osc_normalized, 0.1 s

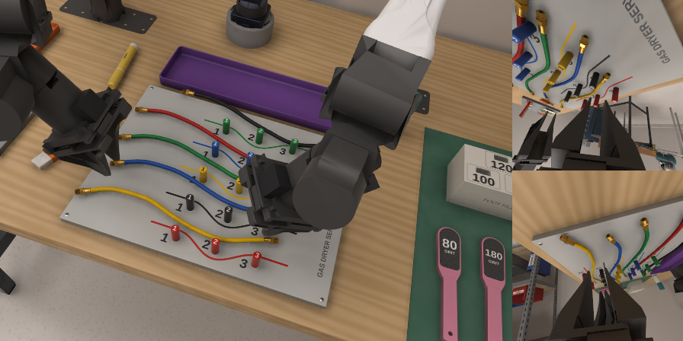R 457 -74 869, -7 60 -80, -100 -1 8, 24. L 470 174 867, 20 -53 -83, 86 49 -11, 22. Camera 751 189 1372, -58 -9 -81, -29 95 10

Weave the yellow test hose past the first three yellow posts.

[0.032, 0.002, -0.007, 0.017, -0.040, 0.070, 0.35, 0.015, -0.009, -0.013, 0.014, -0.048, -0.085, 0.42]
